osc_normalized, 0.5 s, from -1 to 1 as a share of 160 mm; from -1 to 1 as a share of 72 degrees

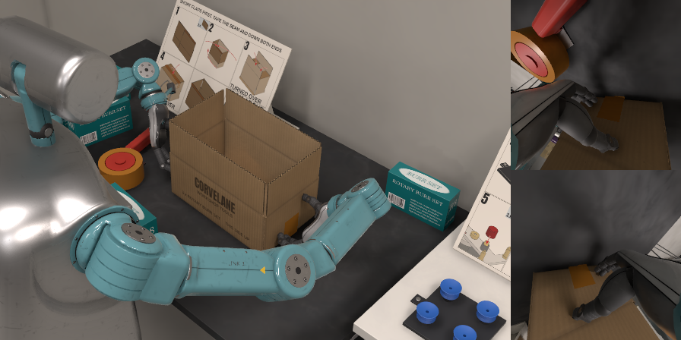R 567 -88 854, 11 95 -31, -69 -14 -71, 83, tips 19 -2 124, 21 95 125, 5 96 125. L 523 248 855, 36 -88 -30, 69 4 72, 81, tips 17 1 124, 21 -95 126, 5 -94 125. Base. Camera -268 -963 1984, 49 60 -64, 77 -64 0

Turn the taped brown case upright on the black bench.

[0.004, -0.018, -0.003, 0.000, 0.000, 0.000, -0.84, -0.009, -0.018, 0.002, 0.001, 0.018, 0.000, -0.001, 0.013, 0.000, 0.000, 0.015, -0.003, 0.000, 0.000, 0.000, -0.86, -0.008, 0.025, -0.003, 0.001, -0.012, 0.000, -0.002, -0.020, 0.000, 0.000, 0.000, 0.000]
